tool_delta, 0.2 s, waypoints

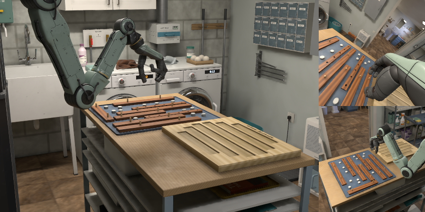R -36 361 1763, 0 100 0, 93 0 37, 43, tips 20 26 149, 31 87 150, 8 88 149, -13 48 79. Base. Camera 568, 0 27 96, 100 0 0

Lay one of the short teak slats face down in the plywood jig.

R567437542500501497504t500498500i500502499m500502500r500500501 B500500500
